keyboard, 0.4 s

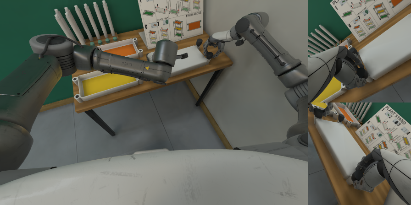R 318 521 595, 1 100 0, -78 1 62, 29, tips 15 27 134, 26 72 136, 7 73 135, -10 44 72. L 16 519 469, 1 100 0, 37 0 -93, 29, tips 15 -27 135, 26 -72 136, 6 -72 135, -10 -43 71. Base. Head -6 61. Camera 589, 0 88 48, 100 0 0

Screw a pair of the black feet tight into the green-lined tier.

R> s1 e14 x17 thumb 1 16 -5 index -1 -6 -2 middle -1 -7 -3 ring 0 0 -2 L> e14 x18 thumb 2 -19 -5 index -2 7 -2 middle 0 3 -2 ring 0 0 -3
